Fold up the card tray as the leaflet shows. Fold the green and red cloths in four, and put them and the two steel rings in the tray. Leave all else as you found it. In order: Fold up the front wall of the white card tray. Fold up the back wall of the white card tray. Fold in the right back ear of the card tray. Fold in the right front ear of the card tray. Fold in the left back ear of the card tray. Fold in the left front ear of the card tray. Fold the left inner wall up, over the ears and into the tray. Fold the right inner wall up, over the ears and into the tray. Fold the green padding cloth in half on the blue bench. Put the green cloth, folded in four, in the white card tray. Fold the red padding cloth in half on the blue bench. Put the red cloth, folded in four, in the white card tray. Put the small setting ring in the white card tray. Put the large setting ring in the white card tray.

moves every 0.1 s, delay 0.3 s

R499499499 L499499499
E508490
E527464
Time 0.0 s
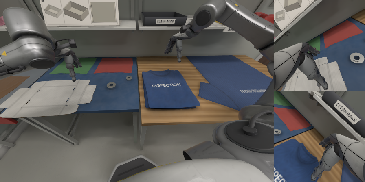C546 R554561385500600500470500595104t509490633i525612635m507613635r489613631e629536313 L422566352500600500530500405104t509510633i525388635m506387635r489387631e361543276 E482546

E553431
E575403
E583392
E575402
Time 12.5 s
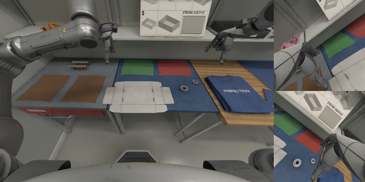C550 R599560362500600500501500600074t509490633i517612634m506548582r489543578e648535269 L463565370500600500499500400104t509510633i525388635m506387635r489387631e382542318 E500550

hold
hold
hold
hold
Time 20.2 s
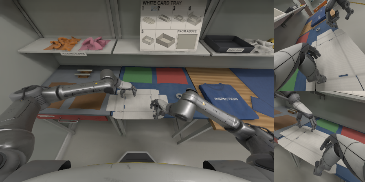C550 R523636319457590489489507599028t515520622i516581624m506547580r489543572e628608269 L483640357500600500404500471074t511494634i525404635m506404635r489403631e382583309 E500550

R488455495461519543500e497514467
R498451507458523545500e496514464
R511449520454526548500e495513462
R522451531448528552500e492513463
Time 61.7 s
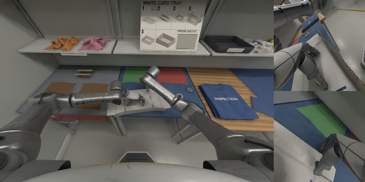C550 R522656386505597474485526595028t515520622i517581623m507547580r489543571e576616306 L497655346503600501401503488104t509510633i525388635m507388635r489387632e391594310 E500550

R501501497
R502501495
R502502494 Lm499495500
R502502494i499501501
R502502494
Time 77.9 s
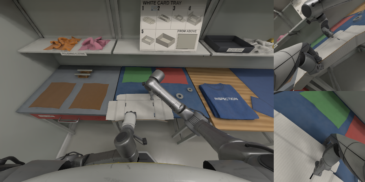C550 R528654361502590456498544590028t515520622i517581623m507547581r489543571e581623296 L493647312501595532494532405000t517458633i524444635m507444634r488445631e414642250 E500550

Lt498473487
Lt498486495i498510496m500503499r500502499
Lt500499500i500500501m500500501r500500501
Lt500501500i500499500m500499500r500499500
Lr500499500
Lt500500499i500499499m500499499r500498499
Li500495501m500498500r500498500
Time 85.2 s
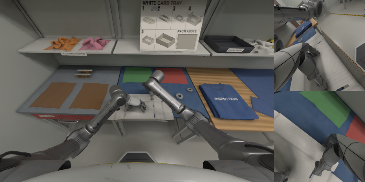C550 R528654361502589455498545589029t515520622i516584624m507547580r489543571e582623296 L498655333502600501400502500104t509511633i525389635m507388634r489387631e419637275 E500550

R500489494506500500500i500494498 Lt500498501i500497499m498498503
R500490493505500500500
R500491493505500500500 Li501495499
R501492492506500501500i501493497 Li500498499m498497502
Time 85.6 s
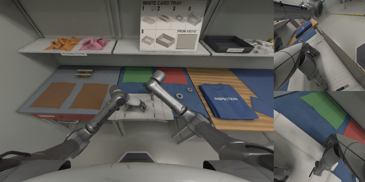C550 R528651361502592462497538592029t515520622i516584624m507547580r489543571e584624294 L498655333503600502400503500104t509511633i525390636m507388634r489387631e419637275 E500550

R501492491506500501500 Li500501500
R500493490505500500500i501493497
R500494490505500500500 Lm497497502
R500495490505500500500i501493498
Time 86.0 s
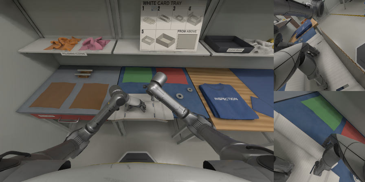C550 R529648358501595469497531595029t515520622i516583624m507547580r489543571e586626291 L498655333503600502400503500104t509510633i525387634m507388635r489387631e419637275 E500550

R501496489505500500500
R501497488506500500500 Lm497497501
R500498488506500501500i501493498
R500499488505500501500
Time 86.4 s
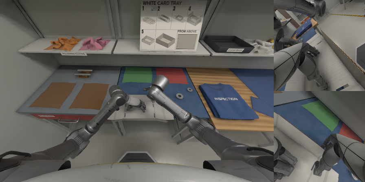C550 R528646354501597476497524597029t515520622i516582623m507547580r489543571e588627287 L498655333504600502400504500104t509510633i525388635m507388636r489387631e419637275 E500550

R501500488 Lm497496500
R501501488501500500500i501493498
R500502489
R500502489i501493499
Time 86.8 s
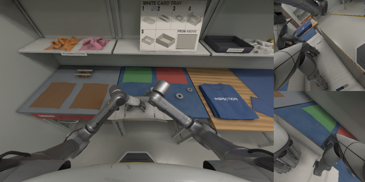C550 R528645350500599485497515599029t515520622i516582623m507547580r489543571e590630282 L498655334504600502400504500104t509510633i525388635m507388636r489387631e419637275 E500550

R501503488 Lt500498500
R501504488 Lm496496501
R501505489i501493499
R500506490
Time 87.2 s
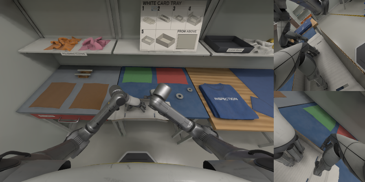C550 R528646346500599486497514599029t515520622i517582623m507547580r489543571e591631278 L498655334503600502400503500104t509510633i525388635m507387635r489387631e419637275 E500550

R500508490
R501508490 Lt500496501
R501506493
Lt501495501
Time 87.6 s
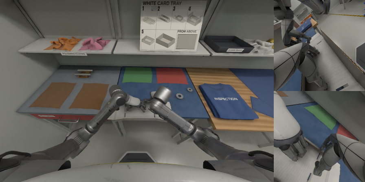C550 R528647343500599486497514599028t515520622i517581623m507547580r489543571e591632275 L498655334503600502400503500104t509511632i525388635m507387635r489387631e419637275 E500550

Lt501494501
Lt501495501
Lm497497502
hold
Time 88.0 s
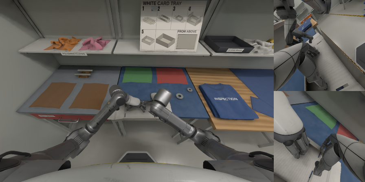C550 R528648340500599487497513599029t515520622i517582623m507547580r489543571e592633273 L498655334503600502400503500104t509510632i525388635m506387635r489387631e419637276 E500550

hold
hold
Ri501492500
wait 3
R501505497 Lm496498501
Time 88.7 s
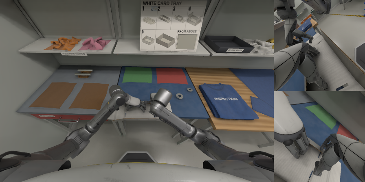C550 R528648340500599487497513599029t515520622i516582623m507547580r489543571e592633273 L498655334503600502400503500104t509510632i525388635m507387636r489387631e419637276 E500550

hold
hold
Ri501492499
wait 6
Lm496498500
hold
hold
Lm496499501
Ri501492499
hold
Lm497499502
hold
hold
hold
hold
Ri501491499
Lm496500502
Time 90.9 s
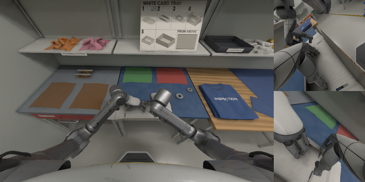C550 R528648341500599487497513599028t515520622i516581623m507547580r489543571e592633273 L498655334503600501400503500104t509510632i525388635m506387635r489387631e419636276 E500550

hold
R501503500
R501501504
R501498509e500495512 Lm497500502
R500495513i500495499
R500495516
R500497517i500501500
R501499518497500500500i499502500
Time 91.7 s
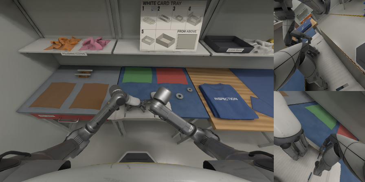C550 R528647343500599486497514599026t515520622i517576623m507547580r489543571e592632276 L498655334503600502400503501104t509510632i525388635m506387635r489387631e419636276 E500550

R501500519493500499500i499503501
R500502519491500499500i499504501
R500504517492500500500i499504501 Lm497499502
R500503511495500500500
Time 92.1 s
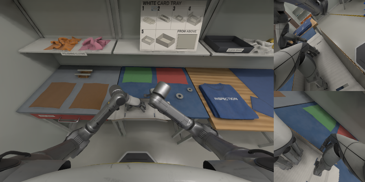C550 R528646350501599484497516599026t515520622i517576623m507547580r489543571e590630282 L498655334503600502400503500104t509510632i525388635m506387635r489387631e419637276 E500550

R501501504498500500500i500502500
hold
R501500500
hold
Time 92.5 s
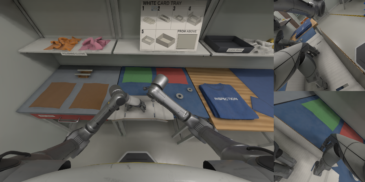C550 R528647356501596472497528596028t515520622i517580624m507547580r489543571e587627289 L498655334503600502400503500104t509510632i525388635m506387636r489387631e419637275 E500550

hold
Lm497499501
R501501501
R501502502
R501501501
hold
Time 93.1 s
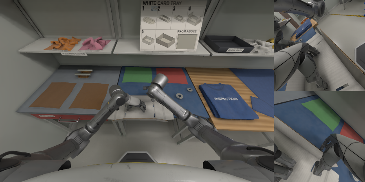C550 R528647356501596472497528596028t515520622i517581624m507547580r489543571e587626289 L498655334503600502400503500104t509510632i525388635m506387636r489387631e419637276 E500550

hold
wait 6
R506499500499500501500i500501500
R511499500498501503500t499496503i499504503
R514499500498501504500t498493506i499508506
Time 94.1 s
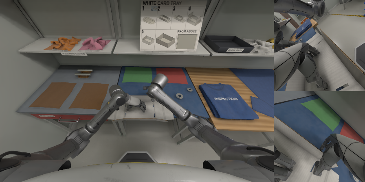C550 R529647357501596472497528596028t515520622i517581624m507547580r489543571e587626289 L498655334503600502400503500104t509510632i525388635m506387635r489387631e419637276 E500550

R514498500498501503500t497488509i500507508
R514498500498501503500t498490509i501507508
R513498500498501503500t498491505i501509505
R513498500499501503500t498490502i500512503
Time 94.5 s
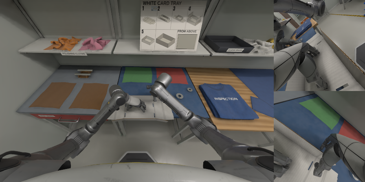C550 R533647357497595470497530595036t513515627i516587628m507547580r489543571e589626288 L498655334503600502400503500104t509510632i525388635m506387635r489387631e419637276 E500550

R513496499499500503500t499491500i500512501
R512496498499500502500t498489500i500512500
R512496498498501502500t498490499i500509499
R512495498i500506499
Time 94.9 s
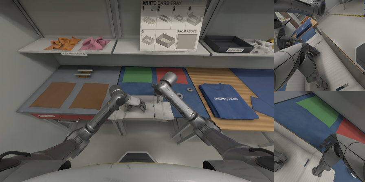C550 R537646357493595468497532595053t511504634i516598635m507547580r489543571e592626286 L498655334503600502400503500104t509510632i525388635m506387635r489387631e419636276 E500550

R512495498499500502500
R512495498499500502500 Lm498499501
R511495498
R507497499499501501500
